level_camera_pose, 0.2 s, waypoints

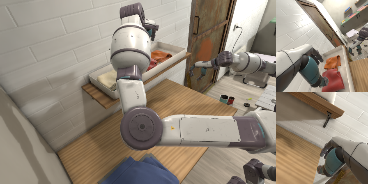R 376 691 1027, -26 96 12, -66 -26 71, 38, tips 21 29 153, 30 87 155, 5 87 154. L 26 309 832, -1 94 33, -39 30 -87, 63, tips 21 -16 153, 30 -100 155, 6 -100 154. Base. Camera 844, -7 61 79, 99 11 0
R594673507474596512434474571038t500500500i500500500m500500500 L507577458499594533461530413063t500500500i500500500m500500500 B500500500

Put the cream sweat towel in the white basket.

L516577459502594534459532415066t500501500i500499500m500499500
